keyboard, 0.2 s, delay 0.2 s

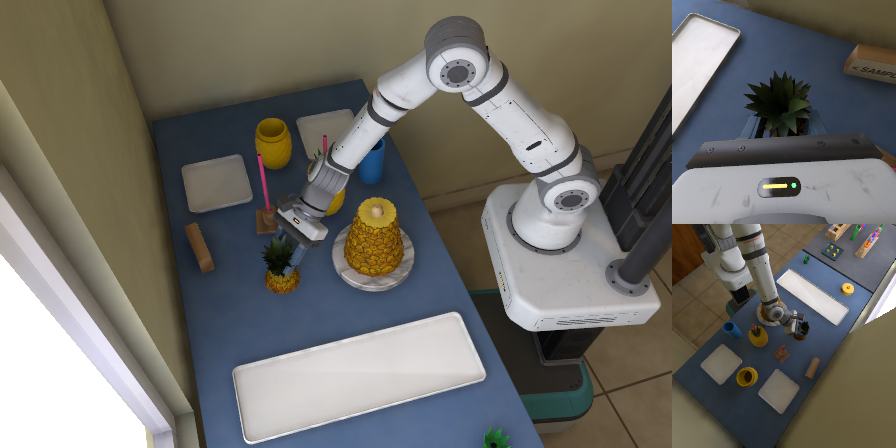R -123 1087 696, -48 73 -48, -71 -1 70, 49. Camera 1162, 0 81 59, 100 0 0

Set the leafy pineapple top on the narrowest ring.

> d11 r35 w1 x5
